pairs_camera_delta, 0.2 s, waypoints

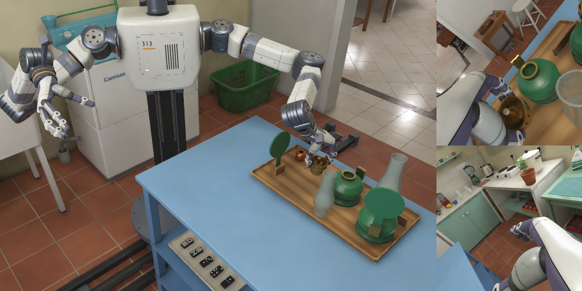R -358 -76 996, 85 53 8, -30 60 -74, 96, tips 15 -12 123, 21 106 124, 4 106 125, -13 107 122, -28 104 102. L 324 52 1254, -1 80 60, -93 21 -29, 51, tips 16 -10 124, 24 -77 125, 6 -76 126, -10 -41 57, -22 -41 52. Base. Camera 1729, 0 -81 -59

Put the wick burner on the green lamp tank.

R: position x=+0 y=+0 z=+0 | L: position x=+46 y=-13 z=-28 rotation rx=-0.3 ry=-4.0 rz=-3.4 grip=-15 thumb thumb_x=+1 thumb_y=-18 thumb_z=-2 index index_x=-1 index_y=+9 index_z=-1 middle middle_x=+0 middle_y=+10 middle_z=-2 ring ring_x=+0 ring_y=-1 ring_z=-1 little little_x=+1 little_y=+1 little_z=+1 | base forward=+0 left=+0 turn_left=+0.0
